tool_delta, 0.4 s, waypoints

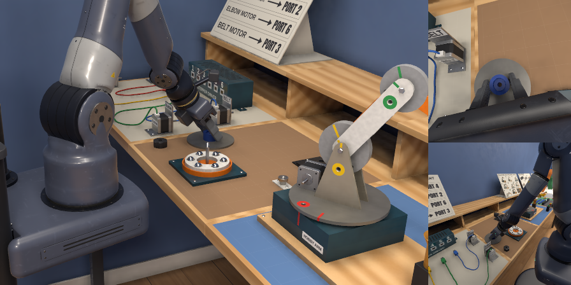R 9 552 1425, 48 81 34, 58 0 -81, 40. Camera 573, 1 38 93, 100 -3 0

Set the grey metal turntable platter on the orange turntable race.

R502500497500500500487
